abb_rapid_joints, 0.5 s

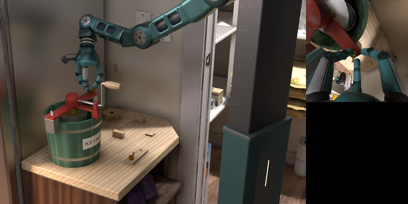R joints -16 49 48 40 -114 75, 547 205 249, -4 0 -100, 68 -73 -3, 24, tips 0 -21 152, 18 10 153, -17 10 152. Torso joints 820. Base. Camera -929 1229 941, 67 -63 -39, -67 -74 2
MoveAbsJ [-16.3,49.3,48.4,39.7,-114.4,75.3], vmax, fine, tool0;
g_MoveTo 24.4;
Set_thumb [0.0,-20.5,152.4];
Set_index [18.1,10.4,152.6];
Set_middle [-17.3,10.0,152.0];
Set_torso [820.1];
Set_base [0.0,0.0,0.0];

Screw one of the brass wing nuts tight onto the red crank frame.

MoveAbsJ [-15.6,40.5,65.8,41.4,-105.8,96.1], vmax, fine, tool0;
g_MoveTo 24.7;
Set_thumb [0.0,-20.5,152.3];
Set_index [17.8,10.7,152.4];
Set_middle [-17.6,9.9,151.9];
